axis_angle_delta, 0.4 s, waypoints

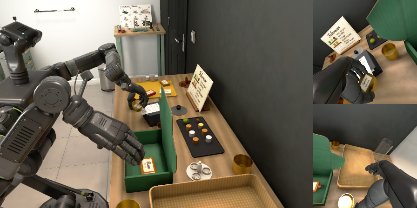R 475 -409 315, 7 23 -97, 96 -28 0, 96, tips 15 -12 123, 21 106 124, 4 106 125, -13 107 122, -28 104 102. L 478 114 127, -7 4 -100, -93 -36 5, 46, tips 16 -14 124, 21 -75 125, 4 -75 125, -13 -69 121, -28 -71 109. Base. Camera 577 -878 731, -1 86 -51, 100 -1 -3

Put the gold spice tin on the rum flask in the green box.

right position: 0.0 0.0 -0.1
left position: 2.4 -15.0 -0.5; rotation: -0.16 -0.21 -0.96 7.2; gripper: 3.1; thumb: 0.0 -1.2 -0.2; index: 0.0 0.5 -0.1; middle: 0.0 0.5 -0.1; ring: 0.0 0.0 0.0; little: 0.0 0.0 0.0
base: 0.0 0.0 0.0
